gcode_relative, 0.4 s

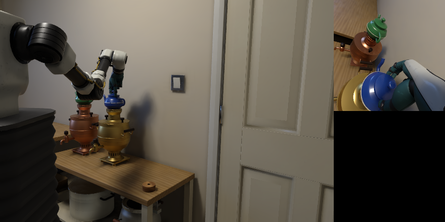R 656 -232 400, -1 -1 -100, 90 43 -1, 61, tips 15 8 124, 24 84 126, 7 84 125, -10 43 56, -22 42 51. Base. Camera -791 -583 525, 99 3 -15, 3 -100 2

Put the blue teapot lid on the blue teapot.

G91 G1 X0.4 Y-0.3 Z7.8 A0.0 B0.0 C0.0 S80.5
M100 (thumb) -1.7 -29.3 1.8
M100 (index) 1.3 20.0 0.9
M100 (middle) 0.0 21.7 1.3
M100 (ring) 0.3 -0.5 2.1
M100 (little) -0.4 -1.0 1.1
